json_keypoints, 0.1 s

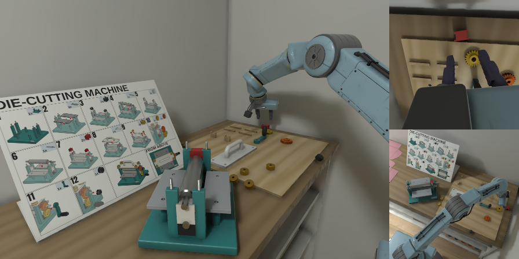R 640 -425 76, 7 -45 -89, -97 -22 3, 42. Base. Camera 227 464 336, 64 -70 -32, -75 -66 -3
{"arm": {"points": [631.5, -371.9, 183.0, 670.5, -418.5, 75.1, 610.4, -432.3, 76.9]}, "base": [0.0, 0.0, 0.000]}

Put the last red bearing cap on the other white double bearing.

{"arm": {"points": [635.7, -391.3, 163.5, 675.3, -442.5, 57.8, 614.5, -452.5, 57.9]}, "base": [0.0, 0.2, 0.000]}
